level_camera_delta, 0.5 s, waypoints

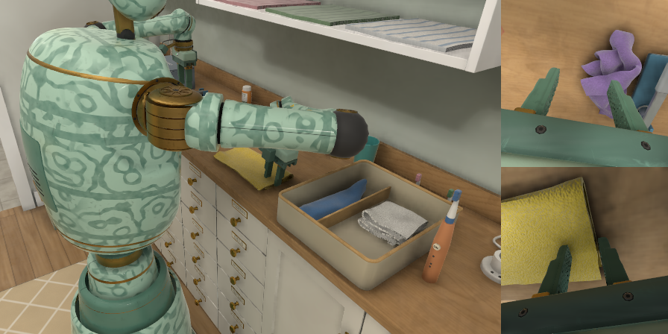R 82 576 959, -9 99 11, 61 14 -78, 34. L -225 439 1386, 0 100 -1, -51 1 86, 60. Base. Camera 600, 2 49 87, 100 -3 0

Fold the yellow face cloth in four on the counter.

R500505500
